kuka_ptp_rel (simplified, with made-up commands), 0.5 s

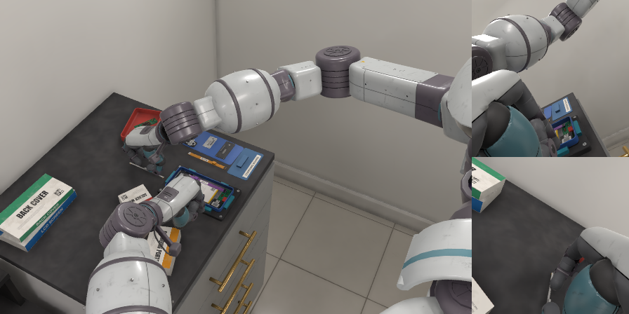R joints 91 29 -78 90 34 -76 70, 852 -41 912, 6 0 -100, 99 -11 6, 8, tips 25 37 133, 27 79 135, 8 54 93. L joints 87 51 -77 103 128 -46 -61, 630 44 965, -8 -44 -89, -4 90 -44, 0, tips 30 -55 100, 26 -60 154, 8 -54 93. Torso joints 478. Base. Camera 218 628 1911, 32 -60 -73, -88 -47 0

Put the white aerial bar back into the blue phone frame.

R: PTP_REL {A1 -0.58, A2 -0.07, A3 -0.08, A4 -0.38, A5 -0.55, A6 0.57, A7 0.09}
